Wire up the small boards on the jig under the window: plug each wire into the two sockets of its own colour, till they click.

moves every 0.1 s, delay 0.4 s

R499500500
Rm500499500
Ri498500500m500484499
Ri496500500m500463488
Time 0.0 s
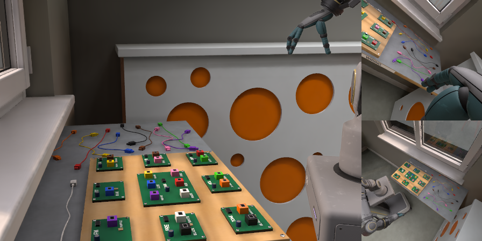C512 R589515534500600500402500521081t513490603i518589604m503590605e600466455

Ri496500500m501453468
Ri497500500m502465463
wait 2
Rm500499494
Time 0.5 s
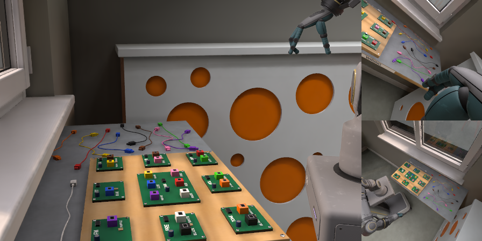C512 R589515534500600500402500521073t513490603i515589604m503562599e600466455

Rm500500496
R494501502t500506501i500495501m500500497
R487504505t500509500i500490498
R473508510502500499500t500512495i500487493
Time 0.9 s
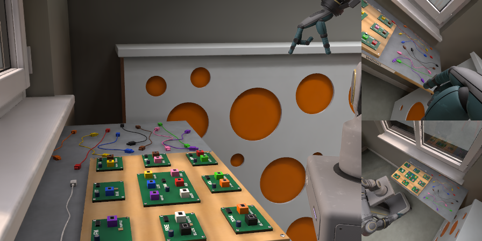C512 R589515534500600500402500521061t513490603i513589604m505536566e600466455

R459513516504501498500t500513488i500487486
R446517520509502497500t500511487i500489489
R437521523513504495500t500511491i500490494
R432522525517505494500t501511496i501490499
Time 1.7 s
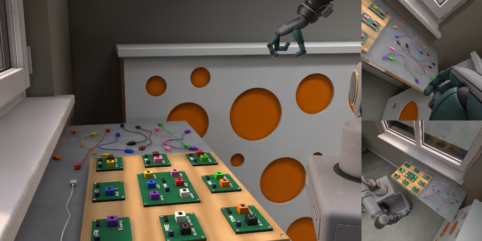C512 R572521541503600508403501523026t513512591i513565592m505536563e596466457

R427524526521506493500t500501500
R427524527521506493500t500504500
R427524527521505493500t500502499i500497499m500500499
R427525527521505493500t500505498i501494498m500500498
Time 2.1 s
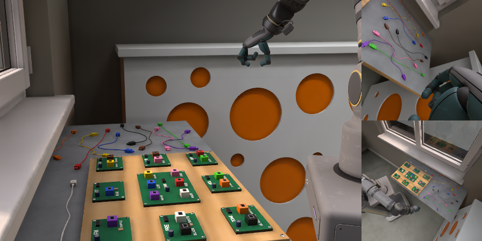C512 R552528550512596527404504529017t514518591i514558592m505536563e590466457

R426525527521505493500t500500499i500499499m500501500
R428528526521505493500t500501500i499502500m500500501
R430531525521505492500
R441542520522505492500i500502501
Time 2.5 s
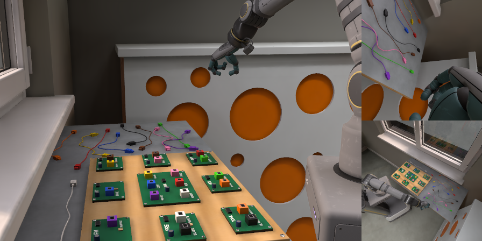C512 R531535558521587544407505536013t514521590i514556591m505536562e581470462

R457555513522505492500
R473564506520503493500
R486566502516502495500
R493559500511501497500
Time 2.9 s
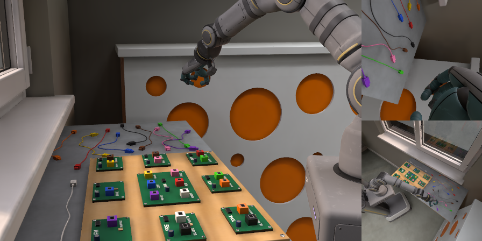C512 R511544567530575559409504542011t514522590i514556591m505536563e561480466

R498550500
R499539500
R500529500
R500519500
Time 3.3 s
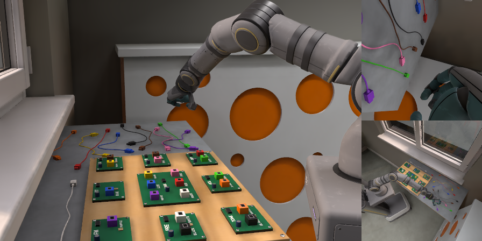C512 R502562570538561570411502546012t514522590i515557592m505536563e540499461

hold
R500504500
hold
hold
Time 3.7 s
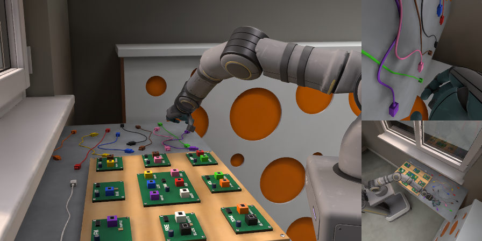C512 R502574570539558572412501547012t514522590i515557592m505536563e534512458

hold
R503505505
R505510510
R508515515499500501500
R508517517
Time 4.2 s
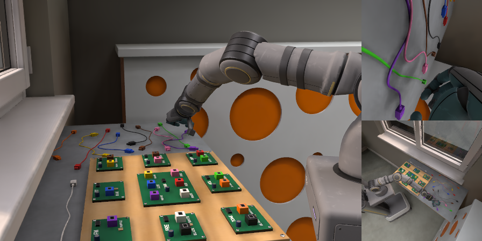C512 R502576569539557572411501547012t514522590i515557592m505536563e534514458

R508516515499499501500
R506513512
R505511509
R504508507
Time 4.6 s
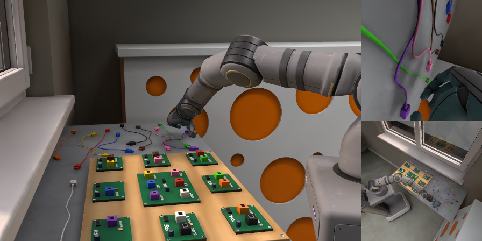C512 R503579572538558572412501547012t514522590i515557592m505536563e534516460

hold
hold
R502504502
Rt501499501
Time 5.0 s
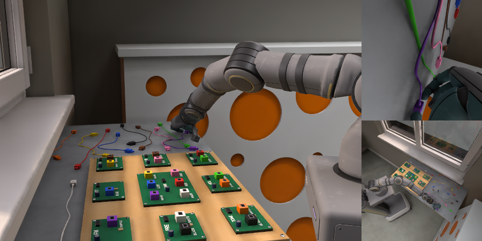C512 R505583576537559572411500546012t514522590i515557591m505536563e537520465

Ri499501501
hold
Rt501502501i500499501
R501503501t501504501i500496501
R501502501
Rt501504500i500495500
Ri500495500
Ri501495500
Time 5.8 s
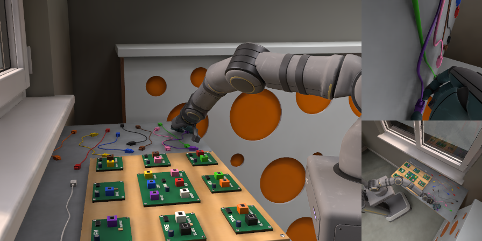C512 R505583577537559572411500546011t513523590i514556591m505536563e537521466

Rt501502500i501495500
Rt501502500i501495500
R502502500t500499499i500498499
R502499500t501502498i501495497m500500498
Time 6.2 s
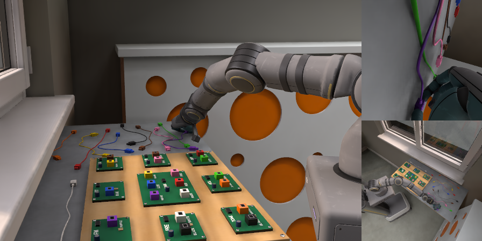C512 R505583577537559572411500546005t514527590i515553592m505536563e537520466

R502494500t501506496i501492495m500500497
R501487500t501507497
R500480500i501493497m500500497
R500478500t501504499i501496499
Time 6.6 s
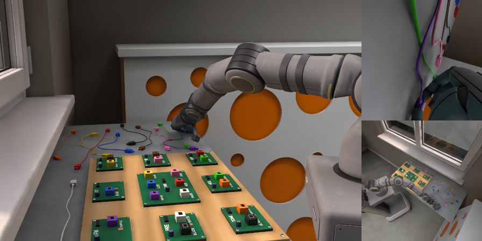C512 R505583577537559572411500546003t514528591i515551592m505536563e537520466

R500480500t500503499m500500497
R500486499
Rm500500497
hold
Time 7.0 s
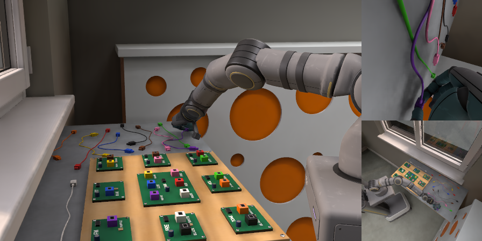C512 R506581577537559572411500546003t515528590i515549591m505536559e538518466

hold
Rm500501498
hold
R500498500
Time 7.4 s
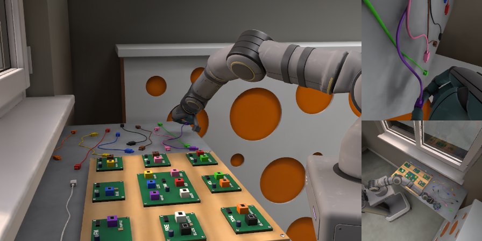C512 R506576577537559572411501546003t514527590i516549592m505536556e538514466

R500491501
R500480501500500501500
R500464500499501502500
R499449498498502504500
R499435495495504507500
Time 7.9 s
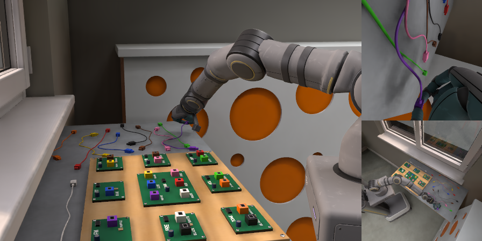C512 R506575577537559572411500546003t514527590i516549592m505537553e538514466

R499427491493506510500
R498426481490508513500
R497431470489509515500
R495447453488509516500
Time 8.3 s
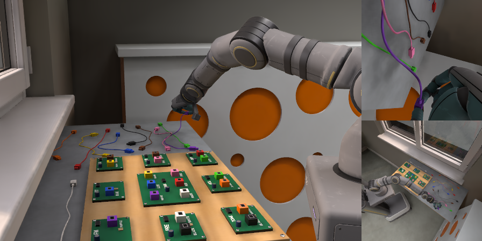C512 R505565577537560571412499547003t514527590i516549592m505537553e540507466

R494465439488509517500t501504498
R493481429488509517500t501505498i500495498
R493491424488510517500t501506497i501495497
R493496423488510516500t501507497i501494496
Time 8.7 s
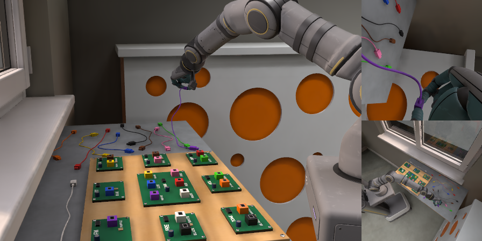C512 R505544571533571562416492554003t514527590i516549592m505537553e547492464

R493499422488510516500t501508497i501493496
R493500422488510516500t501509496i501492496
R493500422488510517500
R493500422488510517500
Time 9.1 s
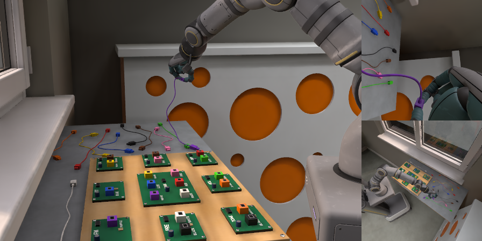C512 R502537550525583550423485563003t515527590i515549591m505537553e551479450

R494500423488510517500
R494500423488510517500
R493499423488510517500
R493499422488510517500
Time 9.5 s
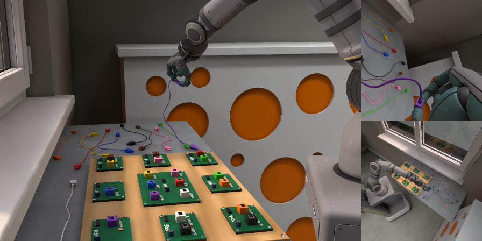C512 R500537526514592538433481572003t515528590i515549592m505537553e554472433

R493499422488510517500
R493499422488510517500e528507450
R493499423488510517500e529510450
R493499423488509517500e530514451
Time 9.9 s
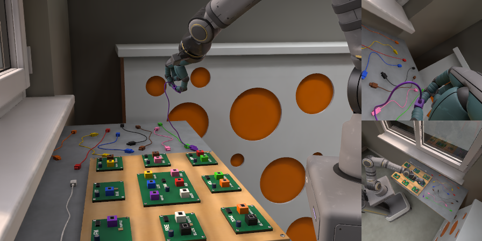C512 R497538503500597525444479580003t515528590i515549592m505537553e562469418

R493500422488509516500e532517454
R493500422488509516500
R493500422488509516500t501507497
R493500422488509517500t501508496
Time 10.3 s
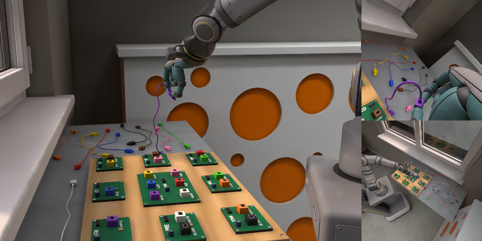C512 R495538479485598514457480588003t515528590i515549592m505537553e570470403

R493501423488509517500
R493506425488509517500
R493514431488509516500t500506498i501494497m500501499
R494533454488509516500t500503499i501497498
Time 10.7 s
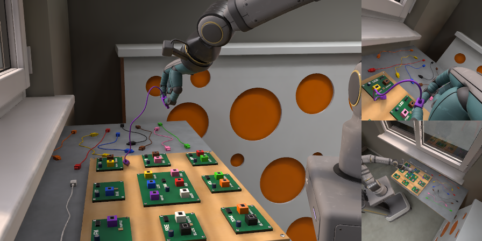C512 R492538455469595505468485594003t515528590i515549592m505537553e580476390

R495552479489508514500
R497565499492506511500m500500501
R499568506494504507500t501504498i501496498
R500560506t501505498i501495498m500499500
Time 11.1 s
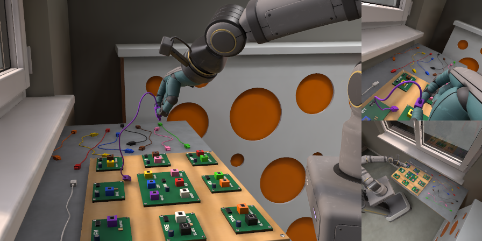C512 R490539432453588498480492598003t514528590i515549592m505538553e589485378

R501549504t501506497i501494497
R500536503t501507497i501493496
R500525502t501508497i501492496
R500515501t500505498i500495498
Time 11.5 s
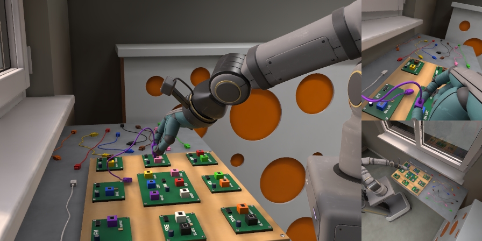C512 R488558429443582494487498599004t515528590i516549591m505538553e587492374

Rt500503499i500497499
Ri500497498
R500501501500500500500
Rm500500501
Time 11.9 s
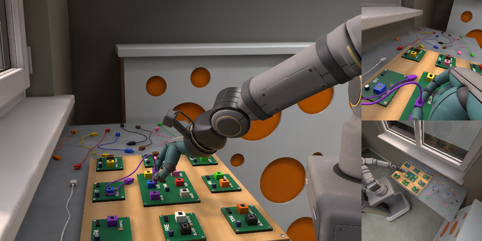C512 R488569430442581493487499599003t515528590i516549591m505537553e581494373

hold
hold
R499501500501499500500
R498502500501498500500
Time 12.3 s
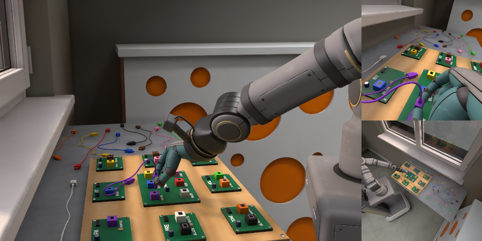C512 R489570430442581493487499599003t514528590i515549591m505537553e580495373

R498504499502497501500
R497504500502496501500
R498504500
R499504501
hold
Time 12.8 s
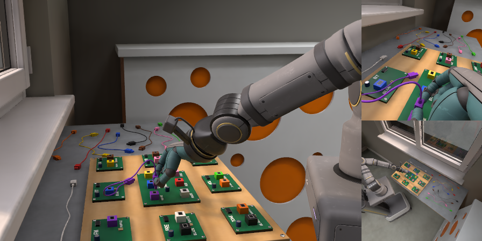C512 R488571430442581493486498599003t514528590i515549591m505537553e580495373

R500503501
hold
hold
R499501501
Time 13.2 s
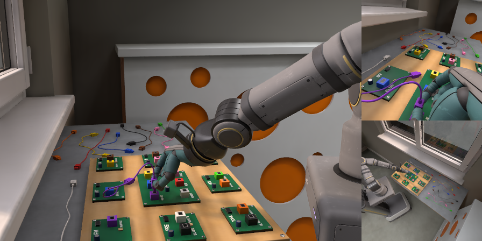C512 R488572429442581493483496599003t514528590i515549591m505537553e579496373

hold
hold
hold
Rt501506497i501494497
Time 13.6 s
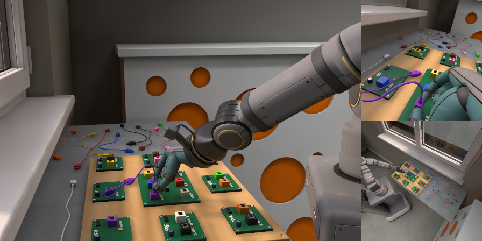C512 R488572429442581493483496599003t514528590i515549591m505537553e579496373

R500501501t501508496i502492496
R500502501501499500500
R500503501502497500500t501509496i501491496m500500499
R499504501503496500500
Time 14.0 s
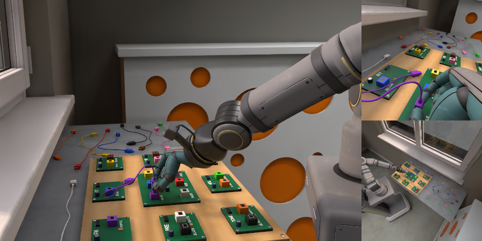C512 R488573429442581493483496599003t514528590i515549591m505537553e578496373

R499505501503495500500t501511495i501489494
R500507501503496500500t501513494i502487493
R500507501502496500500t501515492i503486491
R500507501t502517491i503484490
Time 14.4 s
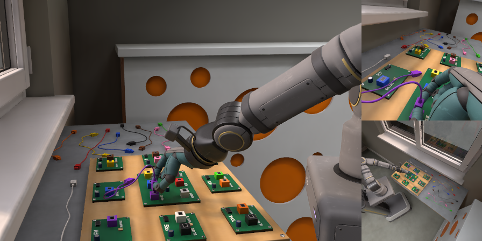C512 R488573429441581493482495598003t515528590i515549591m505537553e579496373

R499508501t501519489i502483489
R499508501t502520488i503482488
R499508501
R499509501
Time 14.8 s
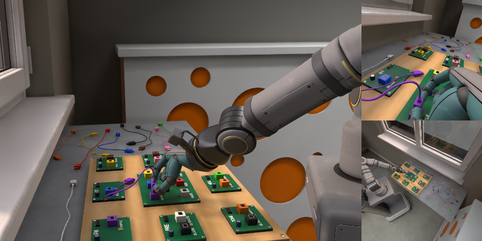C512 R488574429441581493478492597003t516528590i517549591m505537553e578496373

R499510501
R499511501
R499512501
hold
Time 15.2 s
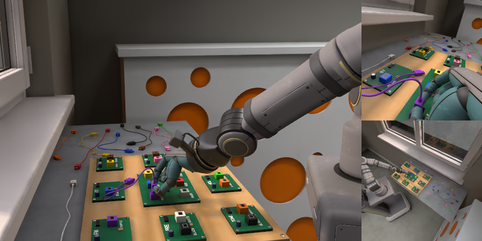C512 R488575429441581492477492597003t516528590i516549591m505537553e577495373

hold
Rt501519490
hold
hold
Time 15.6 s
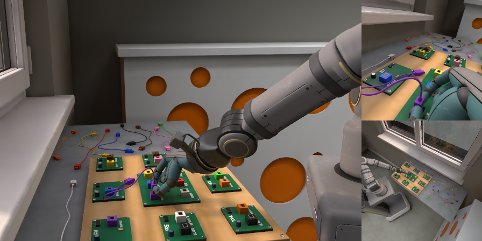C512 R488575429441580492476492597003t517528589i516549591m505537553e577495374

R499504500500500500500t500510496i502490495
R500499500t499500500i500499500
R500497500t499499500i499501500
Rt499498500i499501500
R500498500t500498500i500502500
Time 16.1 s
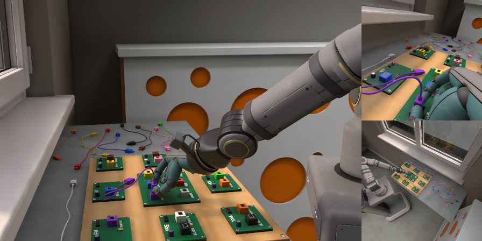C512 R488575429441580492476492597003t517528588i516549591m505537553e577496374

R500498500i500501500
R502495501t500501500
R505490501t500501500
R509482502
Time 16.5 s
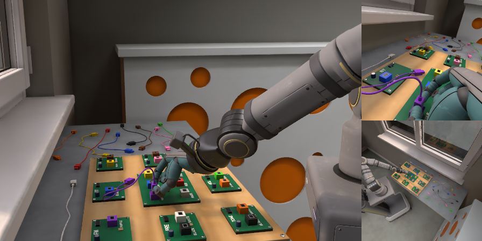C512 R488575429441580492476492597005t517527588i515551591m505537553e578496373

R512477502
R513475503i500499499
R511478503t499499501i500501500m500499504
R508485502t498499501i499502500m500498506
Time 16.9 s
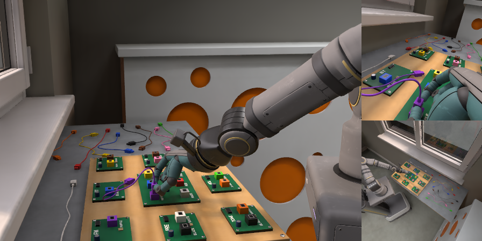C512 R488574429441580492476492597006t517526589i515552591m505537553e579495373

R504492502t498499502m500499507
Rm500500505
Rm500501504
hold
